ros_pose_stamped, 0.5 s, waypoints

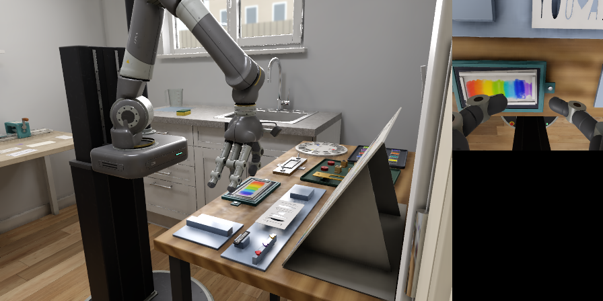R 458 36 73, 0 -1 -100, -3 -100 1, 58, tips 0 -40 166, 30 123 159, 0 41 169, -30 122 159. Camera 864 -718 379, -51 82 -26, 85 52 -2
pose: {position: {x: 0.4575, y: 0.0357, z: 0.0729}, orientation: {x: 1.000, y: -0.015, z: 0.000, w: 0.003}}
gripper: {position: 0.0577}
thumb: {thumb_x: 0.0000, thumb_y: -0.0404, thumb_z: 0.1657}
index: {index_x: 0.0303, index_y: 0.1227, index_z: 0.1588}
middle: {middle_x: 0.0000, middle_y: 0.0407, middle_z: 0.1693}
ring: {ring_x: -0.0303, ring_y: 0.1224, ring_z: 0.1591}

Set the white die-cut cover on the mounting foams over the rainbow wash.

pose: {position: {x: 0.5140, y: 0.0057, z: 0.0793}, orientation: {x: 0.948, y: -0.317, z: 0.000, w: 0.002}}
gripper: {position: 0.0597}
thumb: {thumb_x: 0.0000, thumb_y: -0.0421, thumb_z: 0.1671}
index: {index_x: 0.0303, index_y: 0.1259, index_z: 0.1556}
middle: {middle_x: 0.0000, middle_y: 0.0414, middle_z: 0.1701}
ring: {ring_x: -0.0303, ring_y: 0.1251, ring_z: 0.1565}
